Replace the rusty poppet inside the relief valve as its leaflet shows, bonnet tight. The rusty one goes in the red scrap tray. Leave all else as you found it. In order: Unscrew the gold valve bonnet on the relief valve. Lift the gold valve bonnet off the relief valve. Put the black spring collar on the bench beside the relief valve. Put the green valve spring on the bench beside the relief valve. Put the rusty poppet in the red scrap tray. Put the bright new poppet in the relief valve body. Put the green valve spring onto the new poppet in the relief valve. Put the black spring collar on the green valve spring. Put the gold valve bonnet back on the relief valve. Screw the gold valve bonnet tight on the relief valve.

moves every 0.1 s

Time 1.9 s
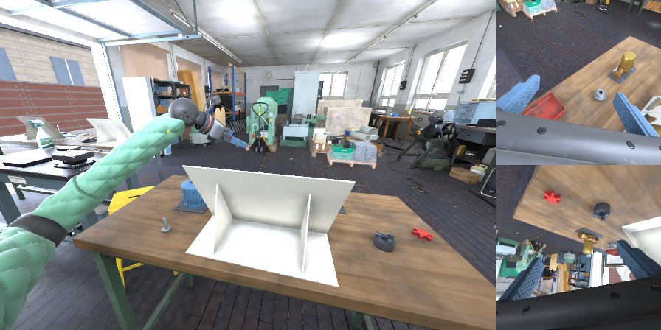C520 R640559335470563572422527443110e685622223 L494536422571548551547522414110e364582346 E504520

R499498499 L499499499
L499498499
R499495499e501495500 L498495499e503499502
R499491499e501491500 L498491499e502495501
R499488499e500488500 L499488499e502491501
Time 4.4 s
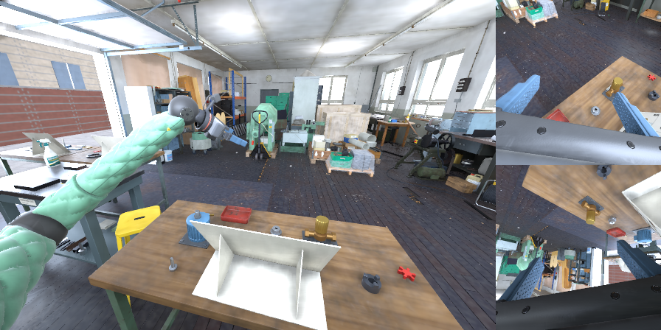C520 R640557334470563572422527443110e685621223 L494534422571548551547522414110e364581346 E504520

R498476499e502475501 L498476498e503480502
R498477499e502477501 L498477498e503481502
R499478498e501477500 L498478499e504482502
R499480498e500479499 L499480499e504483502
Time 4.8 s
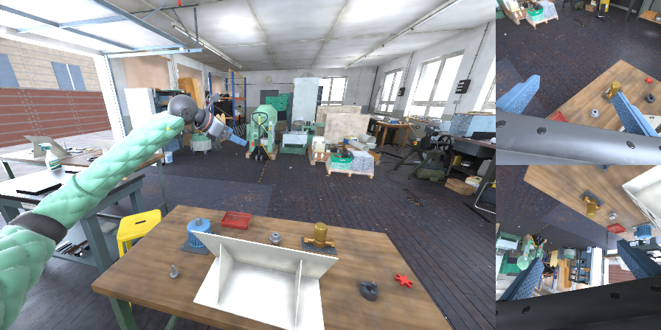C520 R640557334470563572422527443110e685621223 L494534422571548551547522414110e364581346 E504520

R498477499e501476500 L499478499e504481502
R498476499e502475501 L499476498e503479502
R499477499e502476501 L498477498e503481502
R499479498e501478500 L498479499e503483502
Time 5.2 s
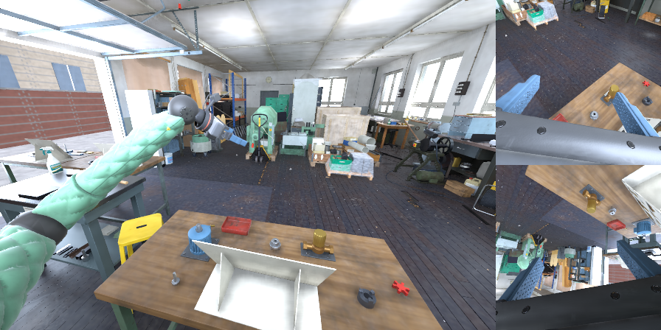C520 R640557334470563572422527443110e685621223 L494534422571548551547522414110e364581346 E504520

R499478498e501477500 L499479499e504482502
R499478499e501477500 L499478499e504481502
R498478499e501477501 L498478498e503481502
R498477499e501476501 L498478498e503481502
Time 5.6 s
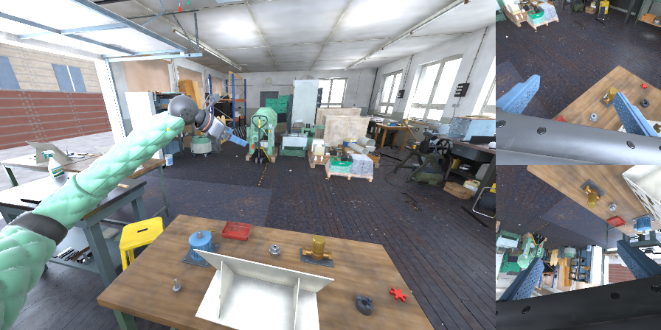C520 R640557334470563572422527443110e685621222 L494534422571548551547522414110e364581345 E504520

R498477498e501476500 L498478499e504481502
R499476498e502475500 L499476499e504479503
R499477499e502476500 L499477498e504480503
R499477499e502476501 L498477498e504481502
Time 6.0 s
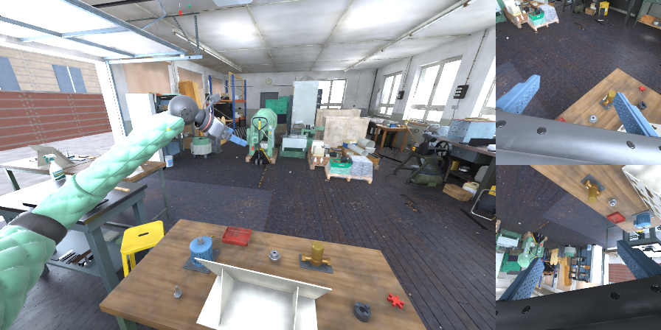C520 R640557334470563572422527443110e685621222 L494534422571548551547522414110e364581345 E504520

R498479498e501477500 L498479499e504482502
R498478498e501477500 L498479499e504482502
R498478499e501477500 L498478498e504481502
R499478499e501477500 L498478498e503481502
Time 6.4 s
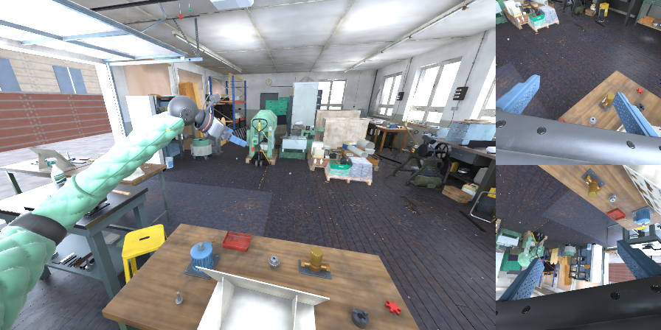C520 R640557334470563572422527443110e685621222 L494534422571548551547522414110e364581345 E504520

R499482498e500481499 L499483499e503484501
R499485498e499484499 L499486499e503487502
R498488499e500487500 L499488498e502491503
R498492499e502490501 L498492498e504495502
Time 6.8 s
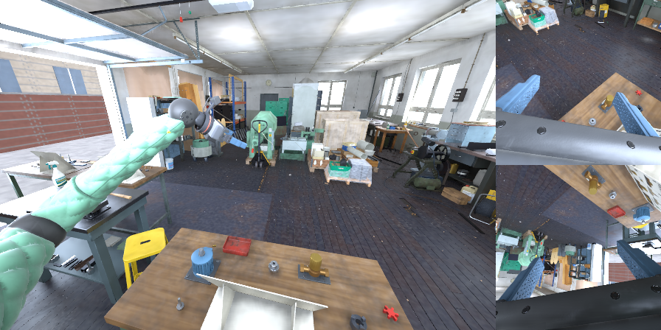C520 R640559334470563572422527443110e684623222 L494536422571548551547522414110e363582345 E504519

L498495499e504498503
R499496499
hold
hold
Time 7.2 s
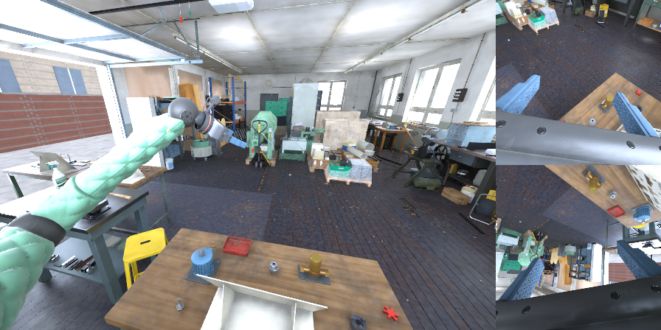C520 R640559334470563572422527443110e684622222 L494535422571548551547522414110e363581345 E504520

hold
E498510
R498498498 E492536
E484567
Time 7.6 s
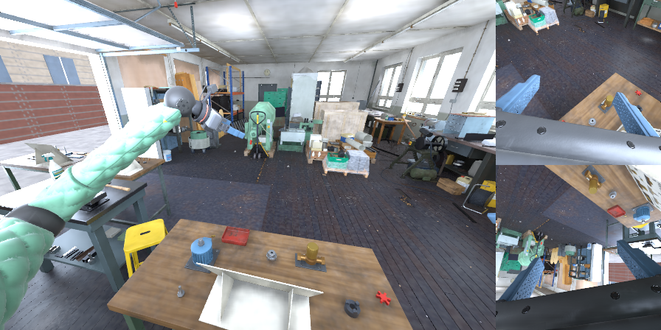C525 R638557337468563571423527442110e684621225 L491534422570548553548522415110e361580343 E503524

E478591
E477596
E481580
hold
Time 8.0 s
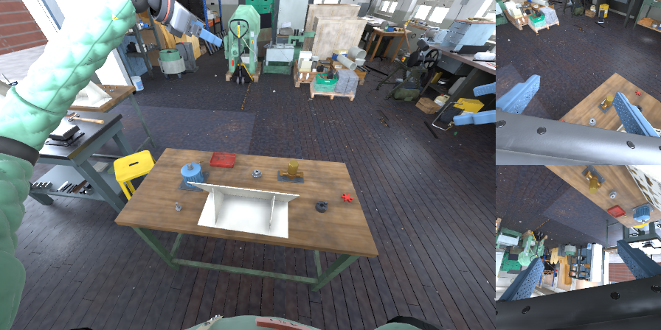C546 R629549351462563568429527435110e684613243 L474526423566548558555522420110e352572333 E498546

hold
hold
hold
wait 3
R496506502499502500470
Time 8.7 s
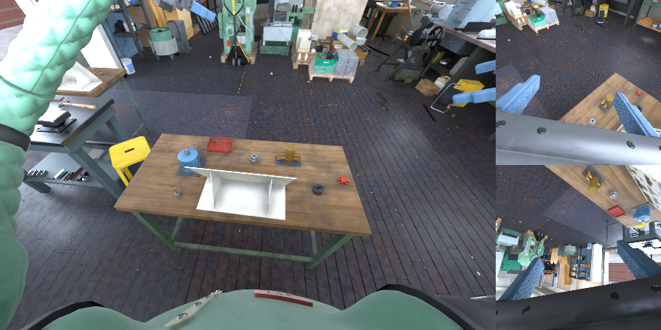C549 R627549352462563568429527435110e684613246 L472525423565548559556522420110e351571332 E497549

R492515507498505501500
R487526513496508502500
R483535517494510503500
R482539520494512503500
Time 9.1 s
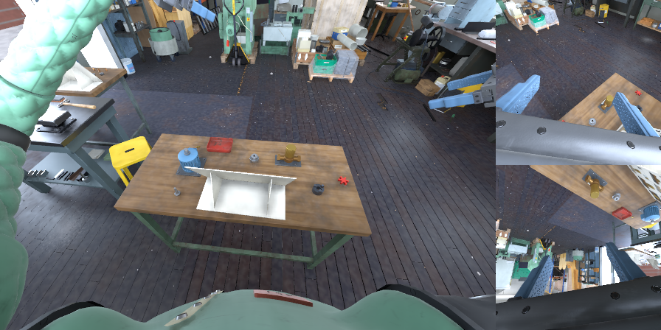C549 R623560359467566568422521441080e684613244 L472525423565548559556522420110e351571332 E497549

R481542521493513504500
R480542521493513504500
R480542521493514504500
R480541521493514503500
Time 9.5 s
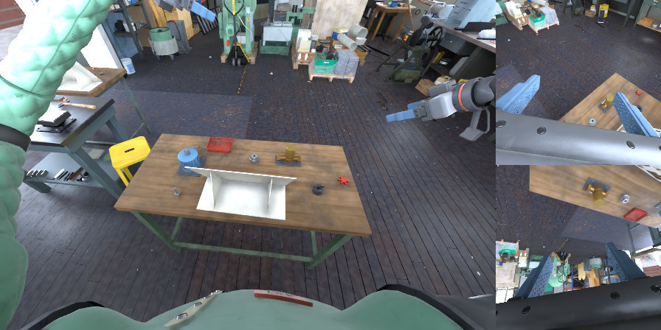C549 R615579369477572566410510457080e685610245 L472525423565548559556522420110e351571332 E497549

R480540521492514503500
R481536520493513504500
R483533519494513504500e505477527
R483532518493513504500
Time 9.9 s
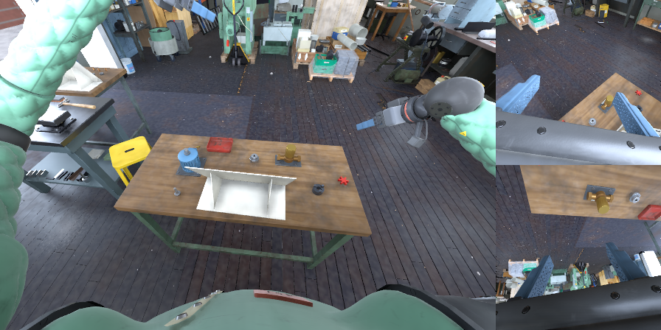C549 R607597379485578561403501475080e688600253 L472525423565548559556522420110e351571331 E497549

R484531518493513503500
R482531519493513503500e479529542
R480532520492514504500e474534543
R479533521492515504500
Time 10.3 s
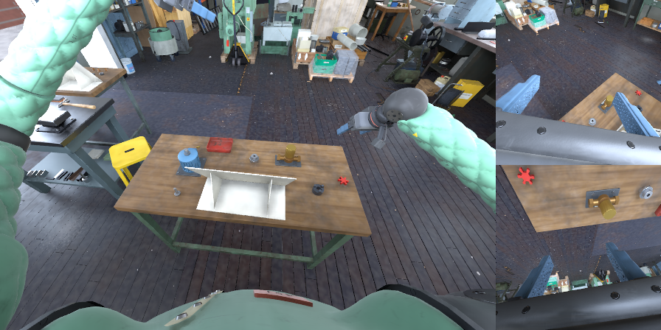C549 R600612387493584554400494496080e682608269 L472526423565548559556522420110e351571331 E497549

R478533521492515504500
R478531522493514504500
R477532524493514504500
R475534525493514504500
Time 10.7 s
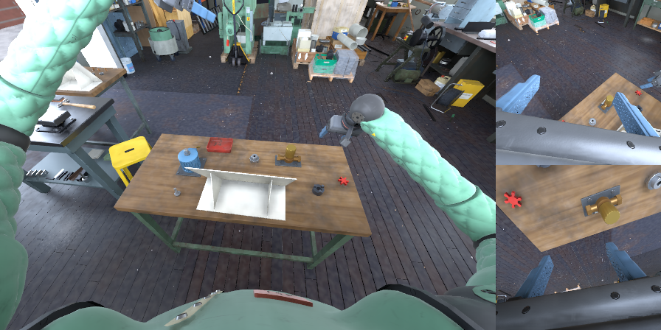C549 R591627398498589545402488519080e668624284 L472526422565548559556522420110e351571331 E497549

R473533527492514504500
R473530528492514503500
R472528528492515503500e463513540
R471526528492515504500e466506540
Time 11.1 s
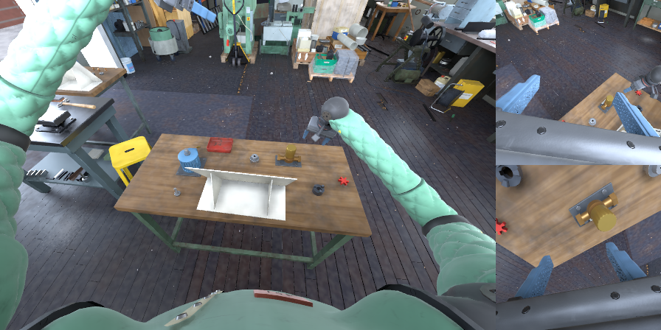C549 R579642411501594533410487541080e651634299 L472526422565548559556522420110e351571331 E497549

R473523528493514504500e470498539
R472524528493514504500e468499537
R476526525493514504500e464505531
R481527519493513504500e471503525
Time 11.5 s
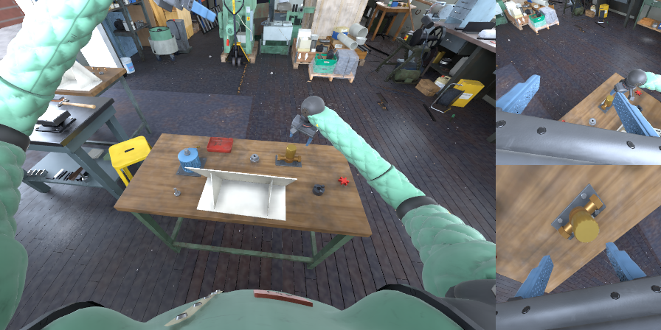C549 R568653423501598521422488561080e639635313 L472526422565548559556522420110e352571330 E497549

R488523510495510503500e485496517
R495517504497507502500e490498510
R500508500499504501500e492502505
hold
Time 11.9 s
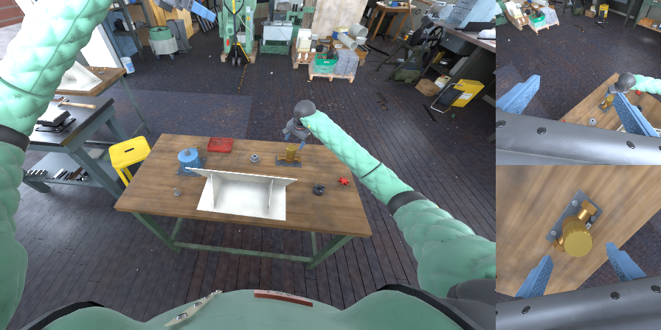C549 R564662426500599515430489570080e636634316 L472526421565548559556522420110e352571330 E497549

hold
R500499499
hold
hold
